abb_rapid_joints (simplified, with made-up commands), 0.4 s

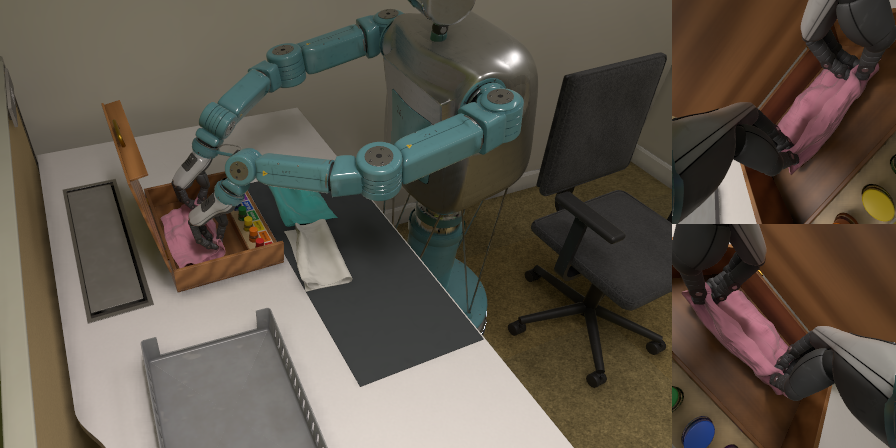R joints 92 7 -86 46 -119 59 -143, 711 -69 51, -10 -3 -99, 98 15 -11, 0, tips 19 38 122, 22 52 124, 5 45 124. L joints 91 8 -83 47 60 -60 34, 711 80 52, -11 4 -99, -98 16 11, 0, tips 17 -35 124, 21 -49 125, 4 -45 125. Torso joints 198. Base. Camera 918 1064 955, -36 -67 -65, -90 43 5
T_ROB_R: MoveAbsJ [92.0,6.7,-85.6,46.3,-119.1,59.2,-143.3], v10, fine, tool0;
T_ROB_R: g_MoveTo 0.0;
T_ROB_R: Set_thumb [18.5,38.4,122.2];
T_ROB_R: Set_index [22.2,52.0,124.2];
T_ROB_R: Set_middle [5.0,45.1,124.4];
T_ROB_L: MoveAbsJ [91.2,8.4,-83.4,47.4,60.4,-59.9,34.5], v10, fine, tool0;
T_ROB_L: g_MoveTo 0.0;
T_ROB_L: Set_thumb [16.7,-35.0,124.2];
T_ROB_L: Set_index [20.7,-48.9,125.2];
T_ROB_L: Set_middle [3.9,-44.8,124.6];
Set_torso [198.3];
Set_base [0.0,0.0,0.0];

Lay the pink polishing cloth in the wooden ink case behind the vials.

T_ROB_R: MoveAbsJ [91.3,6.6,-85.7,46.7,-116.8,63.0,-144.0], v60, fine, tool0;
T_ROB_R: Set_thumb [18.4,61.6,111.8];
T_ROB_R: Set_index [19.6,36.2,116.1];
T_ROB_R: Set_middle [5.0,37.0,119.0];
T_ROB_L: MoveAbsJ [90.4,8.1,-82.9,47.2,62.8,-63.9,33.0], v60, fine, tool0;
T_ROB_L: Set_thumb [19.6,-67.6,109.1];
T_ROB_L: Set_index [18.7,-26.9,114.1];
T_ROB_L: Set_middle [4.9,-36.0,119.6];
Set_base [-0.1,0.2,0.0];
